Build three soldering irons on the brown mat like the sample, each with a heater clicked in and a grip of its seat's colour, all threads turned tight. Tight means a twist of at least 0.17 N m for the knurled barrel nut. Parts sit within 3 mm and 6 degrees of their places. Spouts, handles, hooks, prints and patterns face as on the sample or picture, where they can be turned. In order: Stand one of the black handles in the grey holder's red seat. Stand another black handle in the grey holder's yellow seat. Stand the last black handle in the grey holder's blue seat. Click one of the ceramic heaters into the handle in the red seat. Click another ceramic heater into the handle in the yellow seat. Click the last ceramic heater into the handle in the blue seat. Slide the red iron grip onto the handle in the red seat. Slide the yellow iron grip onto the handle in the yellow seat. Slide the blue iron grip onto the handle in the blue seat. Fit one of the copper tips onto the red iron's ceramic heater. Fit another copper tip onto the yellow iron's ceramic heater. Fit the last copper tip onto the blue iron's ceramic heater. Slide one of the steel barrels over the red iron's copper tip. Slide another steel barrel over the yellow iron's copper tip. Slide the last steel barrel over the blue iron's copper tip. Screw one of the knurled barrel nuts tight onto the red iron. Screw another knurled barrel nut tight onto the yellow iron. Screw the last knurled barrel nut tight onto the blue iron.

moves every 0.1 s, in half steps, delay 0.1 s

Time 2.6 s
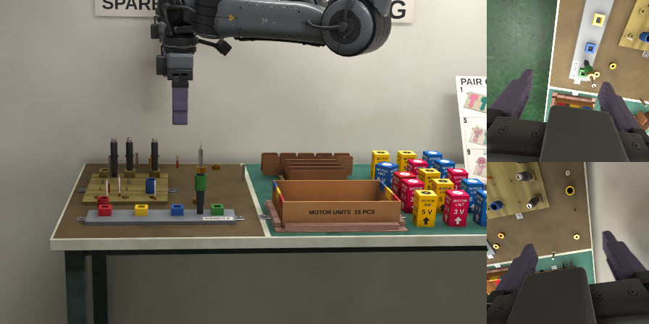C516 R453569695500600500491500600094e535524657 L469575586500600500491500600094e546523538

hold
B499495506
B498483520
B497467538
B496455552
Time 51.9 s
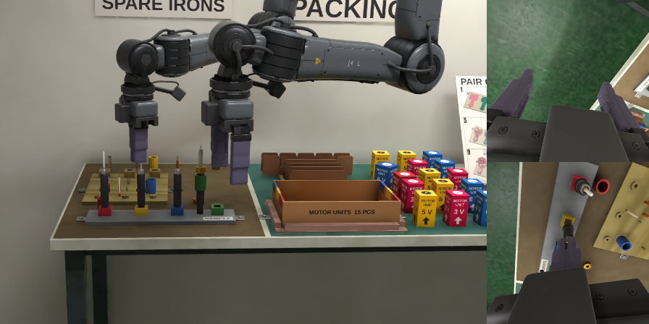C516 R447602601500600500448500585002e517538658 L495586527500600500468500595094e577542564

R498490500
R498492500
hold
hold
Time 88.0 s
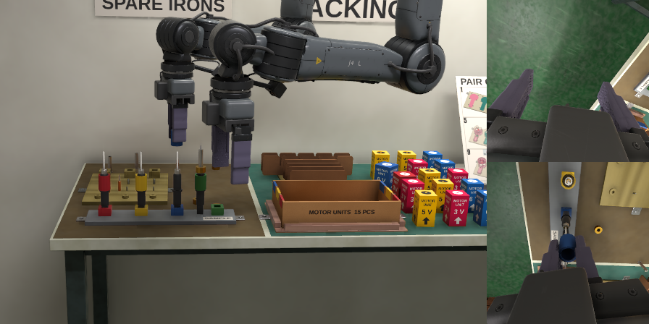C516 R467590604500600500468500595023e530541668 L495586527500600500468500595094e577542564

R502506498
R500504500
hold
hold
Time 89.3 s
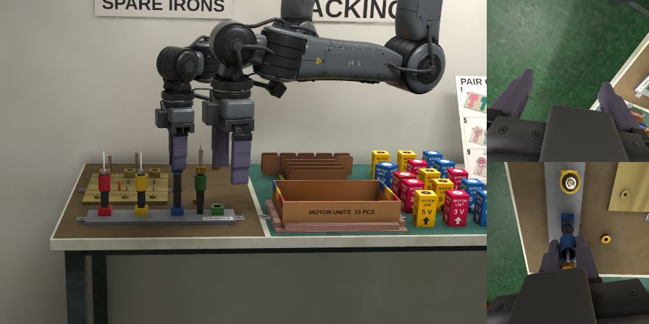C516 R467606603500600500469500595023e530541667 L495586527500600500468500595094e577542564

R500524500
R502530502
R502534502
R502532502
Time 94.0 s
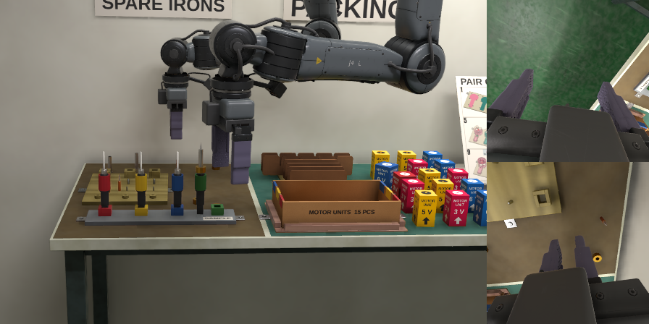C516 R459608683500600499485501599022e548541671 L496586527500600500468500595094e577542564

R492544576
R496546547500504500500
R497538523
R497528508502502500500
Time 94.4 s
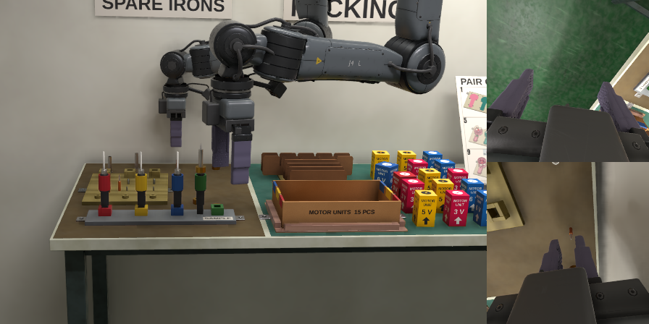C516 R457619700500600499490501599022e541542673 L496586527500600500468500595094e577542564

R500516502
R502508500
hold
hold
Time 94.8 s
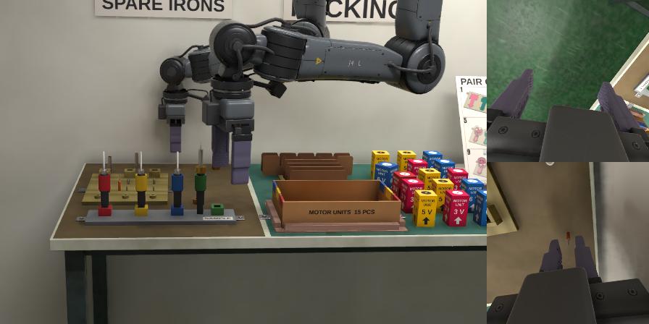C516 R457622701500600500490500600022e540542675 L496586527500600500468500595094e577542564

hold
R500512500
R500526498
R500536498
R500538500
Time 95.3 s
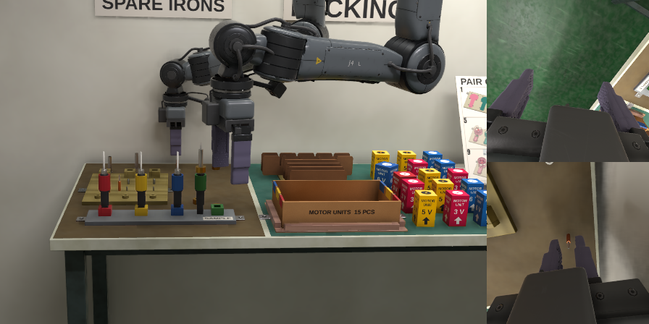C516 R457625700500600500490500600022e539542675 L495586527500600500468500595094e577542564

R500530502
R500518500
hold
hold
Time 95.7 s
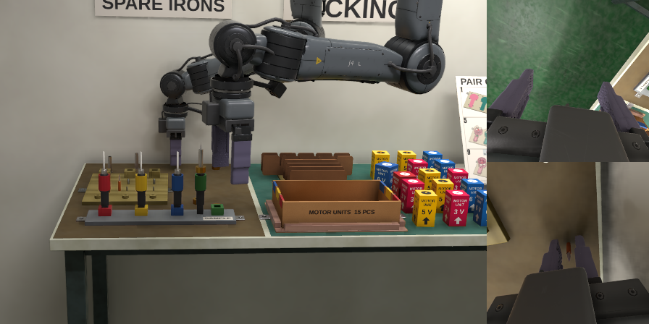C516 R457631700500600500490500600022e537542677 L495586527500600500468500595094e577542564

R500500500500500500497
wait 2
R498500500500500500497
hold
R500500500
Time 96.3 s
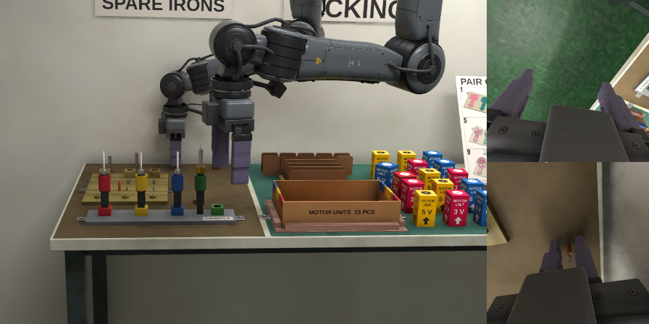C516 R457632700500600500490500600022e537542677 L496586527500600500468500595094e577542564

hold
hold
R500500500500500500497
hold
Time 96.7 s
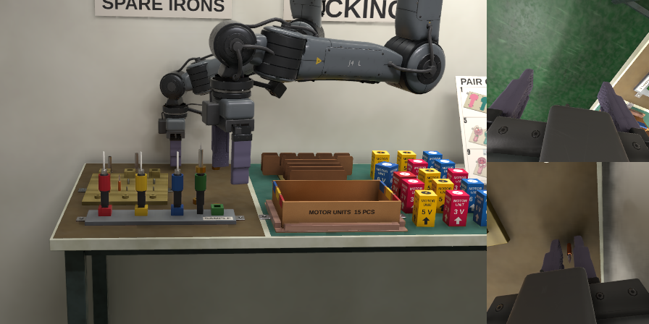C516 R457632700500600500490500600019e537542677 L496586527500600500468500595094e577542564

R500500500500500500497
hold
R500500500500500500497
hold
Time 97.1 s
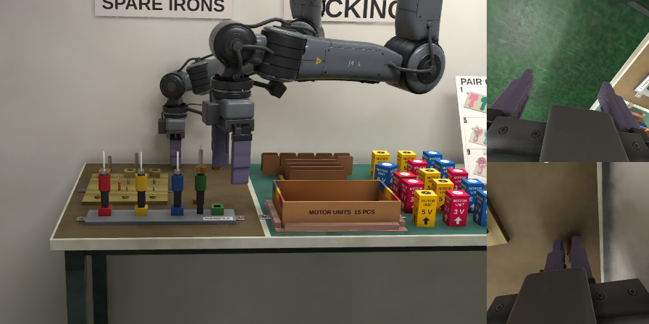C516 R457632700500600500490500600013e537542677 L495586527500600500468500595094e577542564

R500500500500500500497
hold
R500500500500500500497
hold
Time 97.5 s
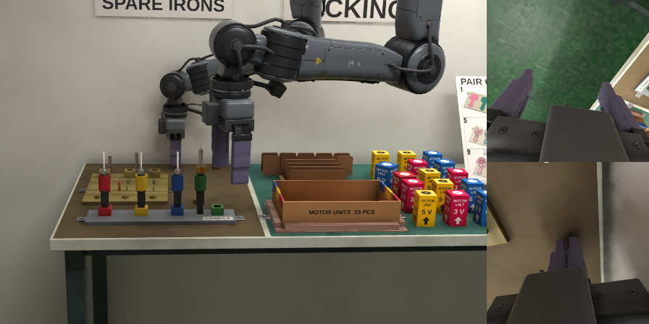C516 R457632700500600500490500600006e537542677 L495586527500600500468500595094e577542564

hold
R500500500500500500506
hold
hold
hold
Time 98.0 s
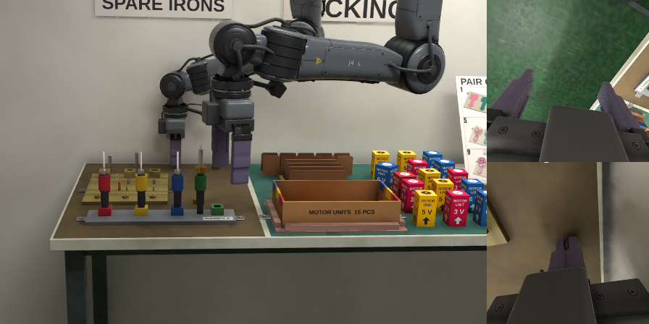C516 R457632700500600500490500600005e537542677 L495586527500600500468500595094e577542564

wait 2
R499480494
R496458484
R488450457
R478450428
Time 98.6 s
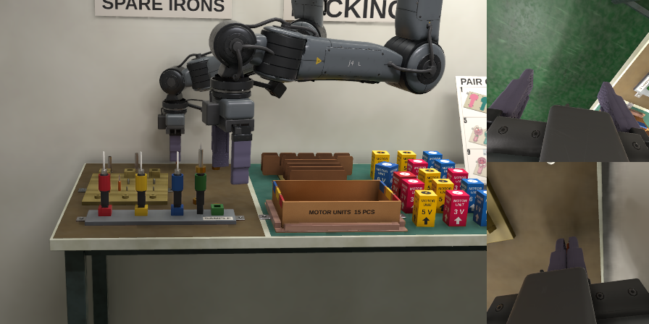C516 R457627699500600500490500600005e539542675 L496586527500600500468500595094e577542564

R474454413
R474460411
R474466411
R471466407
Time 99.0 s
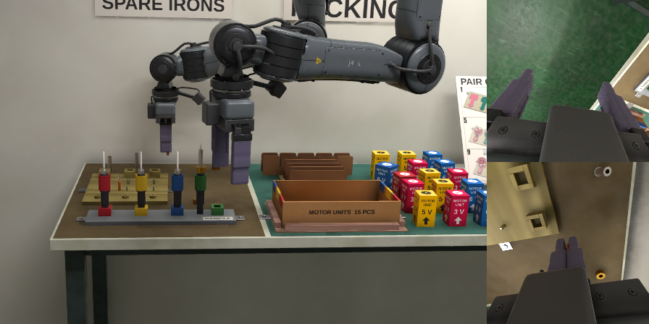C516 R452617681500600500490500600005e539542674 L495586527500600500468500595094e577542564

R471466407
R471466407
R472466409
R472466409
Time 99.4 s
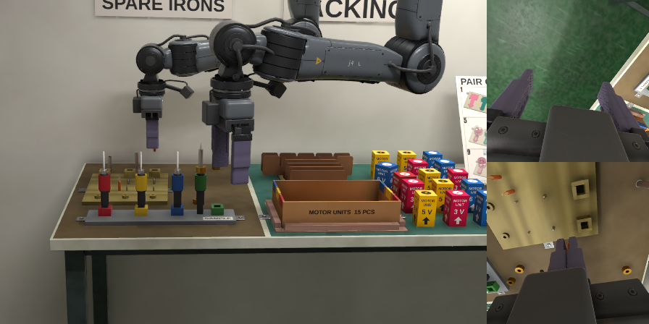C516 R445609661500600500490500600005e534542673 L495586527500600500468500595094e577542564

R471466407
R473466407
R473466407
R473466407
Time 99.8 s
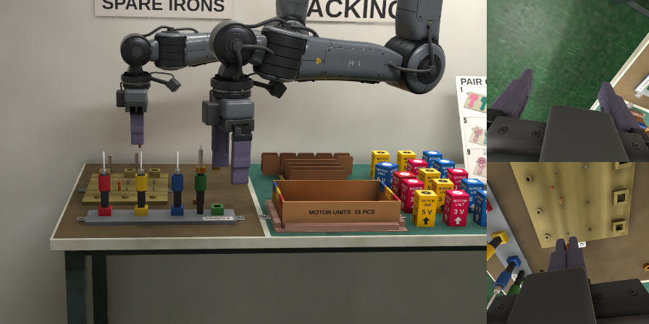C516 R439602640500600500490500600005e524541669 L495586527500600500468500595094e577542564

R471466407
R471466407
R472466409
R474468411
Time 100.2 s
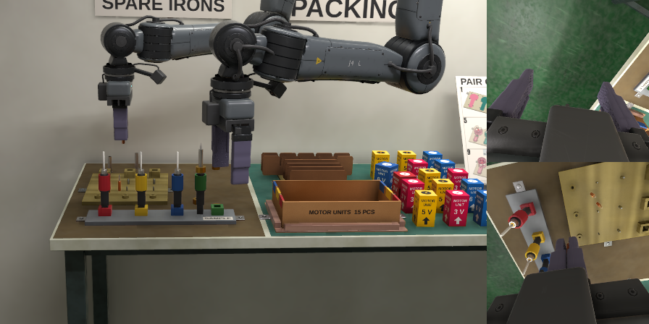C516 R433594620501600500490500600005e513538661 L495586527500600500468500595094e577542564

R477476422
R482486440
R488498459
R495506476
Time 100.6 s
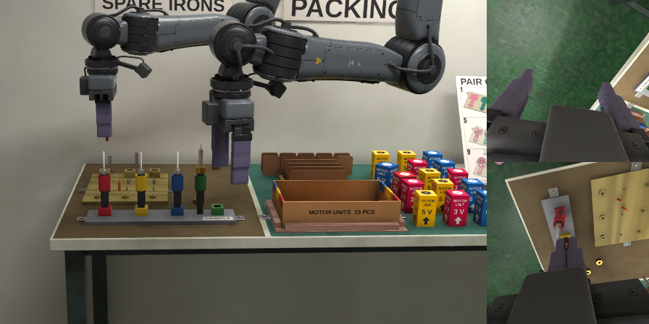C516 R428589603501600500490500600005e503532651 L495586527500600500468500595094e577542564

R499508490
hold
R498502500
hold
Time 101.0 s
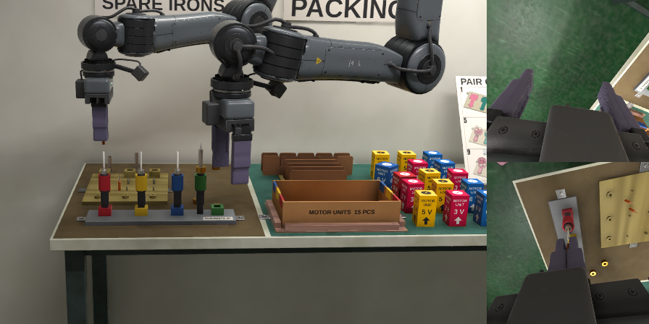C516 R427590599500600500490500600005e502531649 L496586527500600500468500595094e577542564

hold
hold
R502508502
R502516500
R500518500
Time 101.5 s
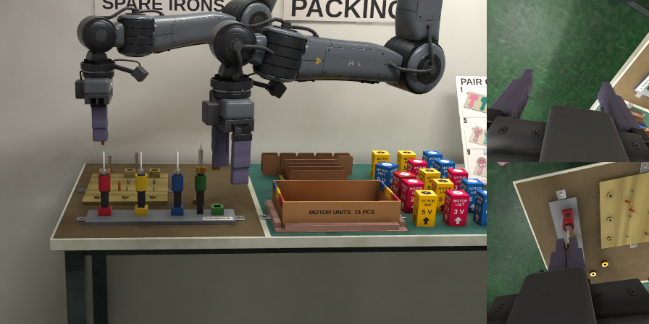C516 R427591600500600500490500600005e502531649 L495586527500600500468500595094e577542564

R498514500
R500512500
R502508500
R500504500
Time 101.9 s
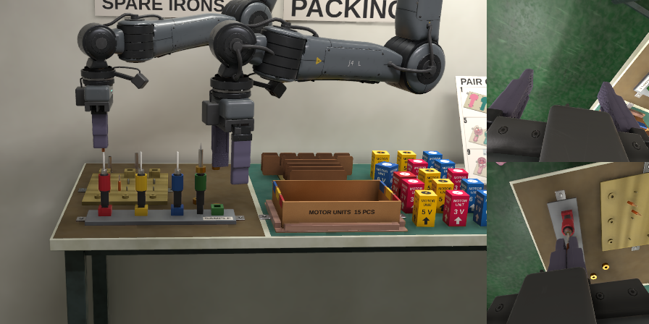C516 R427594600500600500490500600005e502531649 L495586527500600500468500595094e577542564

R500502500
hold
hold
R500514500
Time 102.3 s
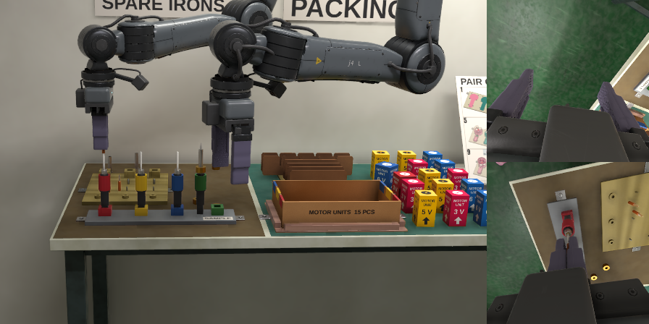C516 R427595600500600500490500600005e502531649 L495586527500600500468500595094e577542564

R500524500
R500522500
R500514500
hold
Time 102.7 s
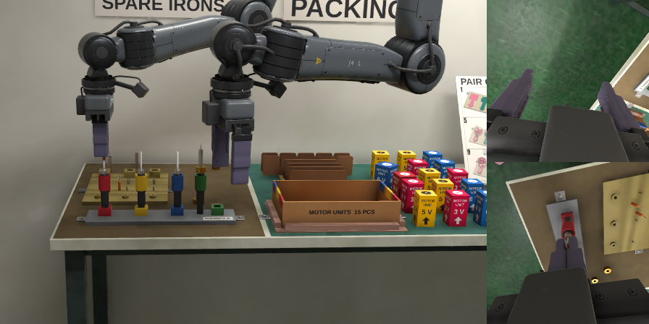C516 R427599600501600500490500600005e502530648 L496586527500600500468500595094e577542564

R500502500
hold
hold
R500502500500500500517
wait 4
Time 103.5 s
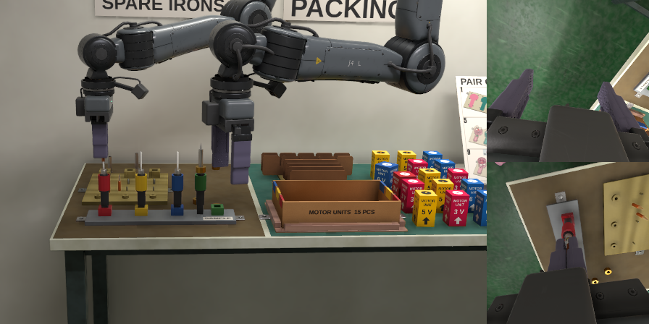C516 R427600599500600500490500600011e502530648 L495586527500600500468500595094e577542564

hold
R500486500
R502464500
R500448514500496502500
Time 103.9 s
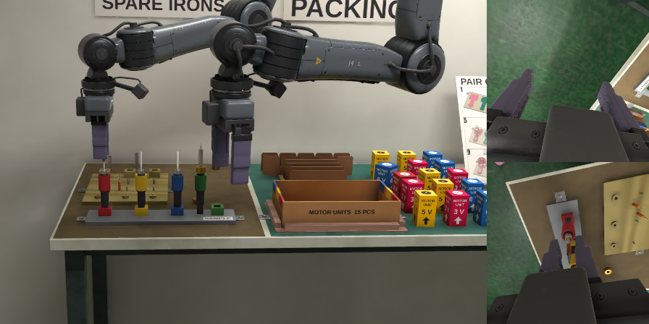C516 R427599600500600500490500600022e502530648 L496586527500600500468500595094e577542564

R501444538500486500500
R500472563500480500500
R501522581500476500500
R502560589500476500500
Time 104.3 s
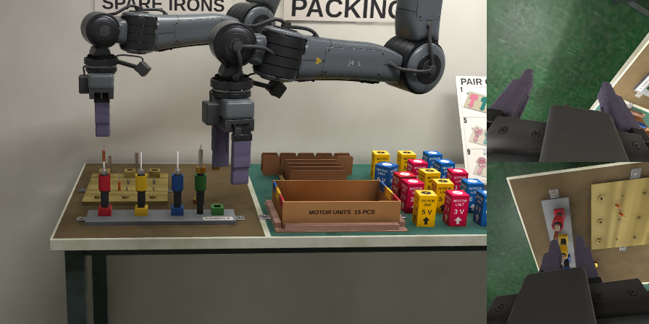C516 R427589607500600500481500598022e505533654 L495586527500600500468500595094e577542564

R504572586500476500500
R501574585500474500500
R501574583500474500500
R502570574500478500500
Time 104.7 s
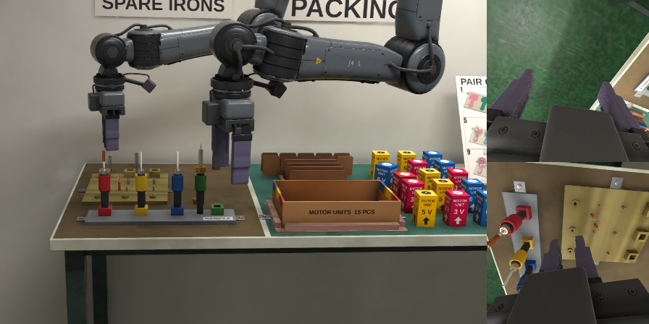C516 R428603626500600500463500593022e510537662 L496586527500600500468500595094e577542564

R502558558500482500500
R501544536500486502500
R498532518500492502500
R499522508
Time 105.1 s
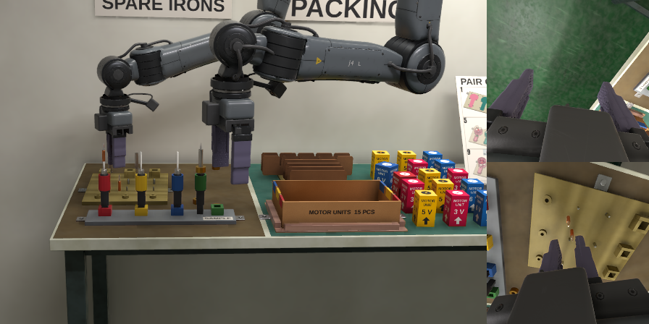C516 R428617639500600500450500586022e511538667 L495586527500600500468500595094e577542564

R498510502
R500504500
hold
hold
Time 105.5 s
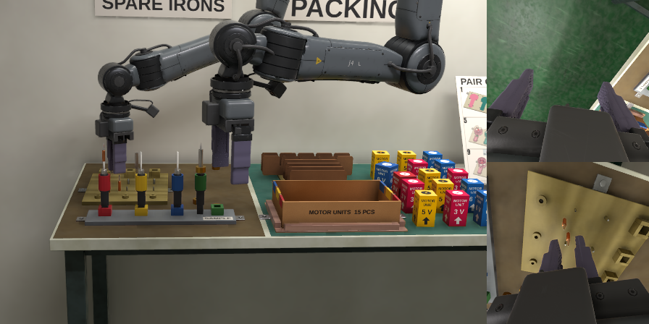C516 R428620640499600500449500586022e510538667 L495586527500600500468500595094e577542564

R502512500
R502524500
R500534500
R498538500
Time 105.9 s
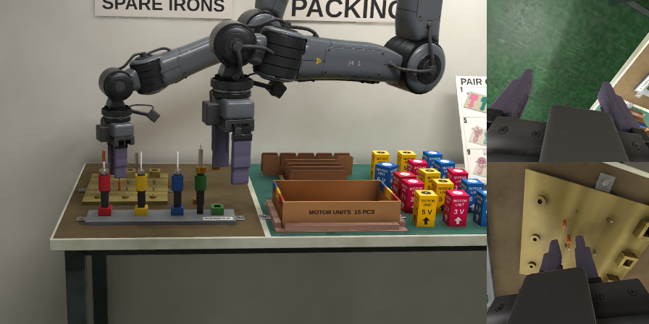C516 R428623640500600500449500586022e510537667 L496586527500600500468500595094e577542564

R500530500
R500518500
R500508500
hold
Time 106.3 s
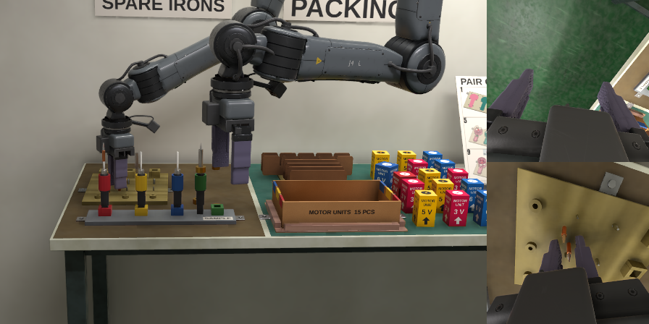C516 R428629640500600500449500586022e507536666 L496586527500600500468500595094e577542564

hold
R500500500500498500497
R500500500500498500497
hold
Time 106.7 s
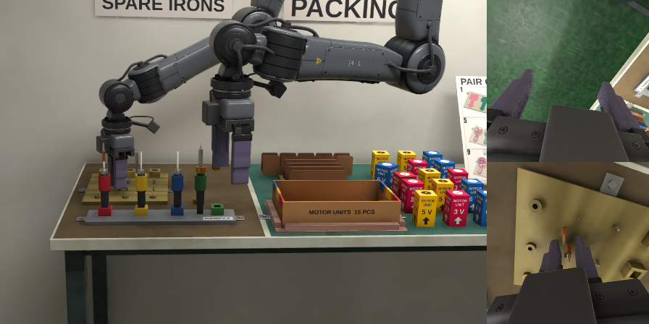C516 R428629640500600500448500586022e506536666 L496586527500600500468500595094e577542564

hold
R500500500500500500497
hold
R500500500500500500497
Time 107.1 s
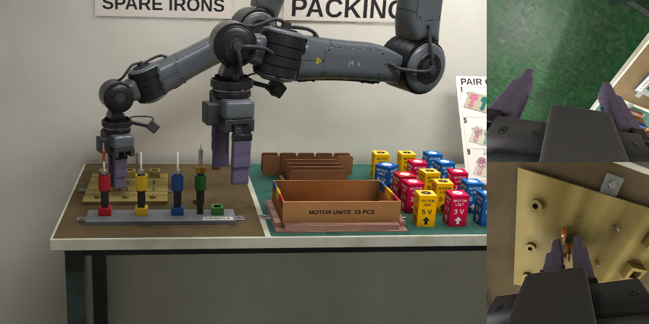C516 R428629640499600500448500585016e506536666 L495586527500600500468500595094e577542564

hold
R500500500500500500497
hold
R500500500500500500497
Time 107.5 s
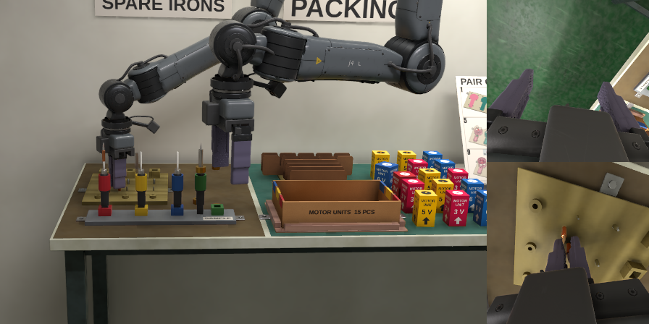C516 R428629640499600500448500585010e506536666 L495586527500600500468500595094e577542564

hold
R500500500500500500497
hold
hold
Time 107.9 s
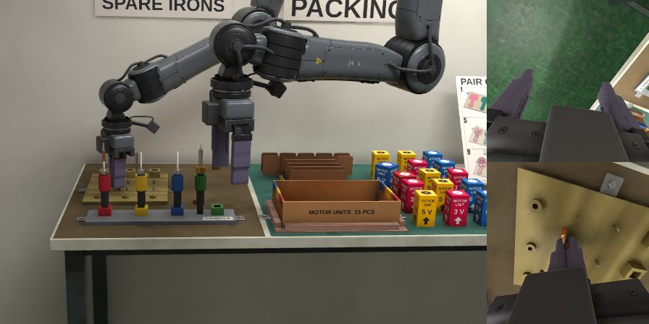C516 R428629640499600500448500585005e506536666 L495586527500600500468500595094e577542564

R500500500500500500506
hold
hold
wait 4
R500478498500502500500
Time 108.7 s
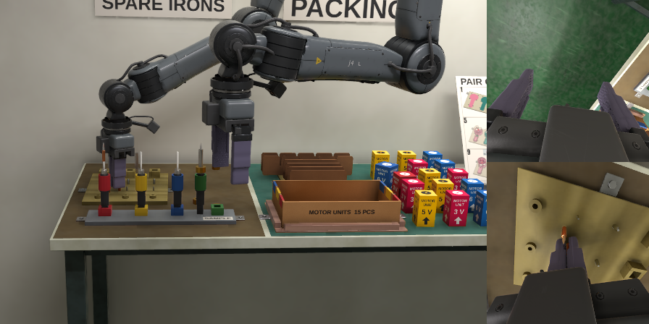C516 R428629640499600500448500585005e506536666 L495586527500600500468500595094e577542564

R501452494500504500500
R513434474500512500500
R526426452500520498500
R532428435500522498500
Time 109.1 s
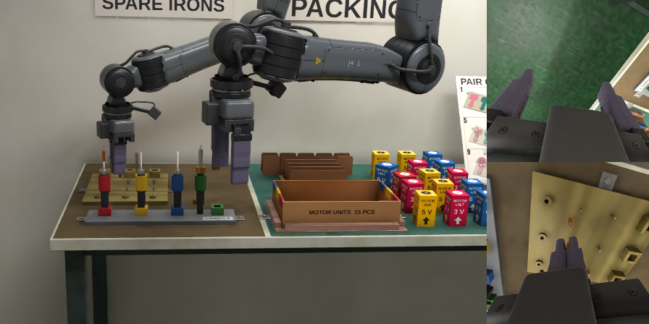C516 R430618636499600499454500589005e511538666 L495586528500600500468500595094e577542564

R533432427500524500500
R536434424502524500500
R536436424500524500500
R536440424500524498500
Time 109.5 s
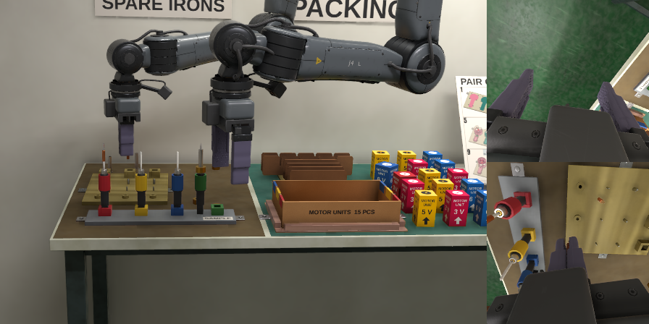C516 R437603621499600500471500596005e517539663 L496586527500600500468500595094e577542564

R536442424500522498500
R529450433500520500500
R523466448500516500500
R516482466500510500500
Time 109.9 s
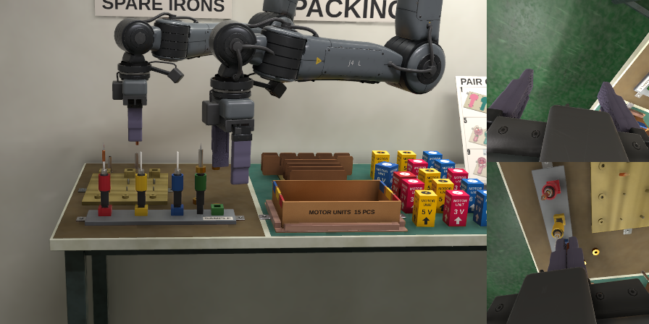C516 R444592607499600500485500599005e517539661 L495586527500600500468500595094e577542564

R511496478500506498500
R505504491
R502506498
hold
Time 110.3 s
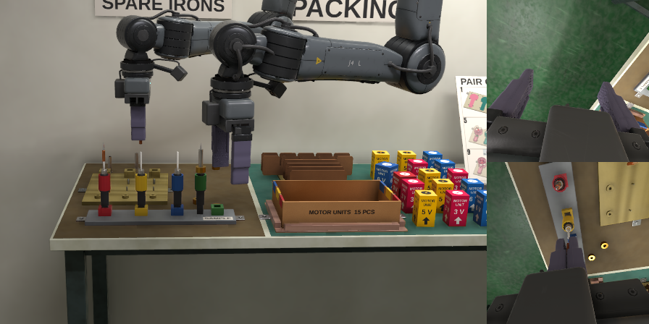C516 R446590601500600500491500600005e516538659 L496586527500600500468500595094e577542564

R500502500
hold
hold
R500508500
R500514502
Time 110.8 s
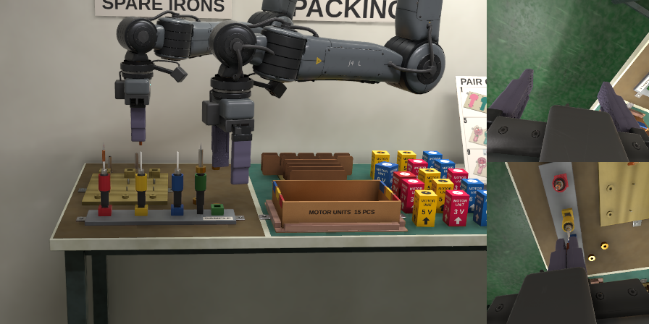C516 R446590601500600500490500600005e516538658 L495586527500600500468500595094e577542564

R500516502
R500514500
R500512498
R500510500
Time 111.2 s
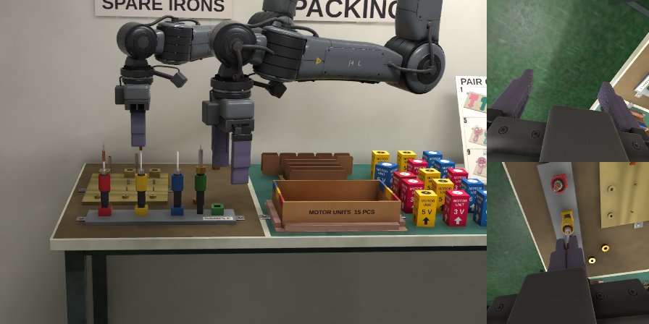C516 R446593602500600500490500600005e516538658 L495586527500600500468500595094e577542564

hold
hold
hold
R500514500
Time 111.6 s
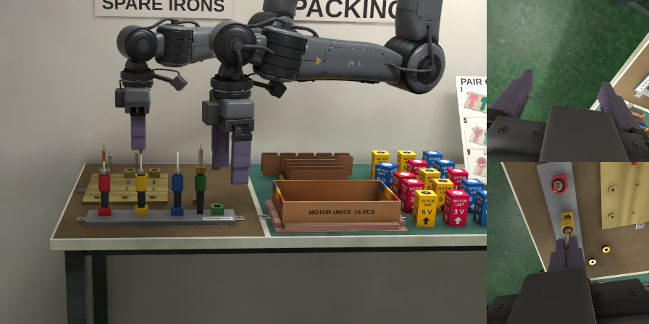C516 R446595602500600500490500600005e517538658 L495586527500600500468500595094e577542564

R500526500
R502522500
R500514500
hold
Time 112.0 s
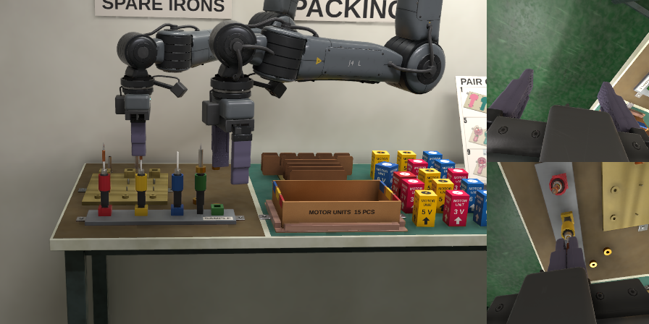C516 R447599601500600500490500600005e517538657 L496586527500600500468500595094e577542564

R500502500
hold
hold
R500502500500500500517
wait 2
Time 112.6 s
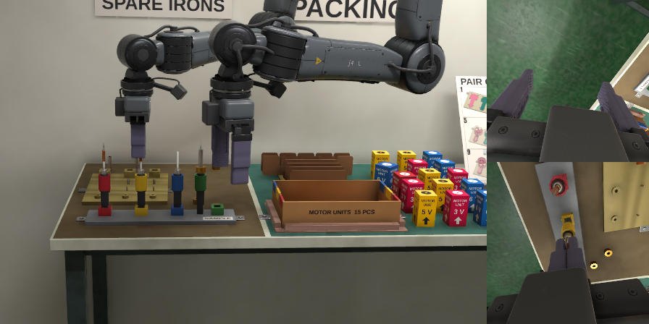C516 R446599601500600500490500600005e517538657 L495586527500600500468500595094e577542564

hold
hold
hold
R500488500
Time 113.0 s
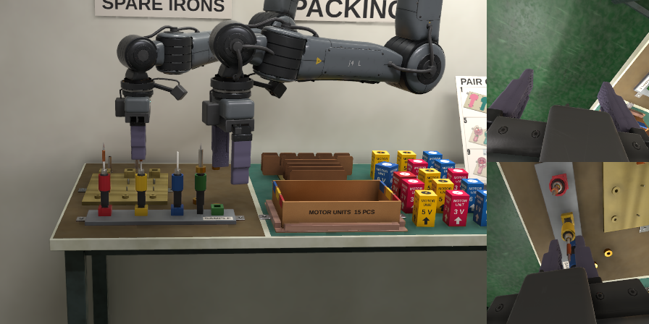C516 R446600601500600500490500600022e517538657 L495586527500600500468500595094e577542564

R500468500
R495450509500504500500
R485438522500510500500
R473458540500516500500
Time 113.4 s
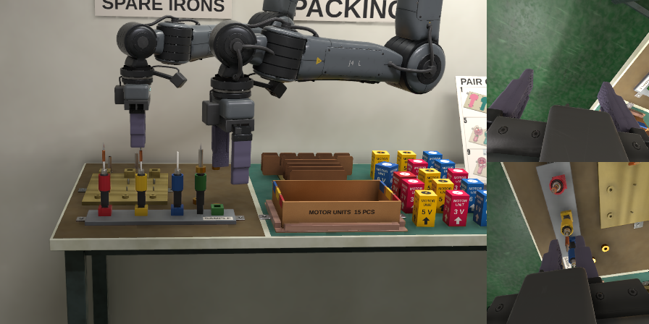C516 R446592603500600500493500600022e517538658 L496586527500600500468500595094e577542564

R461504558500520500500
R456540566500520500500
R456556564500520500500
R456560562500522500500
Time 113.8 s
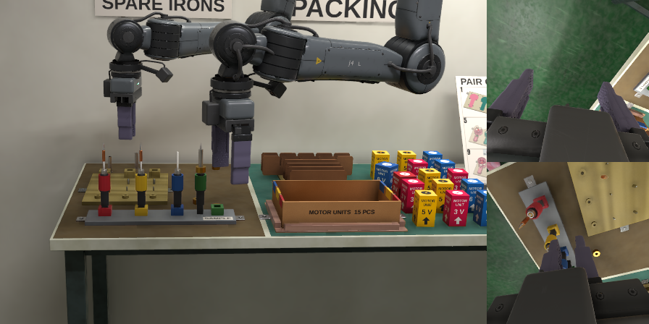C516 R438592614500600500505500600022e515538661 L495586527500600500468500595094e577542564

R458560562500522500500
R458560562502520502500
R458562562502520502500
R463558555500520500500
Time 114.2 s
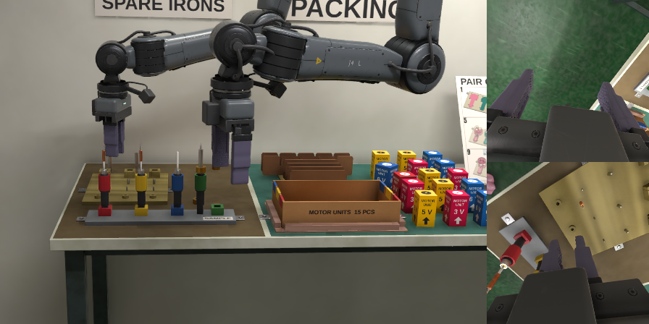C516 R428608629500600500523500597022e512537660 L496586527500600500468500595094e577542564

R471550542500516500500
R481538527500512502500
R492526513
R497518506500504500500
